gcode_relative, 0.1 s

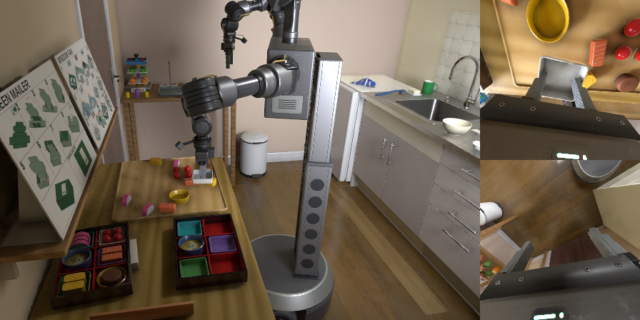R 365 -482 349, 0 0 -100, 0 100 0, 110. L 348 349 90, 0 -1 -100, 17 -99 1, 50. Base. Camera 79 1567 753, 9 -90 -43, -99 -11 2

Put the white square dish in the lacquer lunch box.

T2 G91 G1 X-6.6 Y23.6 Z0.0 A0.1 B0.0 C0.7 S52.9
